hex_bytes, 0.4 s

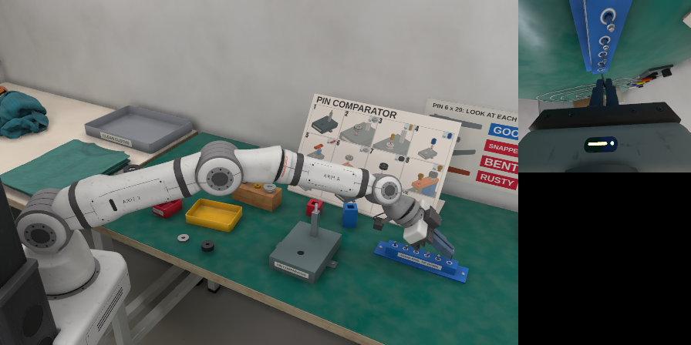R 446 683 848, 74 65 -16, 35 -17 92, 5. Camera 746, 0 49 87, 100 0 0

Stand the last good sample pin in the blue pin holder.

8537EE849800800800FFF
